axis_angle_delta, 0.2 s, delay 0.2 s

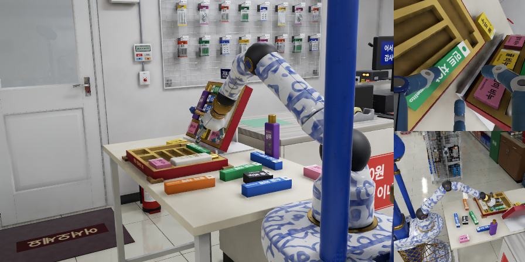R 788 -7 101, 71 1 -71, 30 -91 29, 67, tips 0 -40 147, 39 22 147, -34 20 147. Base. Camera -565 685 436, 88 -43 -20, -44 -90 -3

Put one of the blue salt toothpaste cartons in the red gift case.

position: -8.3 -7.5 0.6; rotation: -0.81 0.06 0.59 2.0; gripper: 6.4; thumb: 0.0 0.0 0.0; index: -0.4 -0.3 0.0; middle: 0.0 0.1 0.0
base: 0.0 0.0 0.0
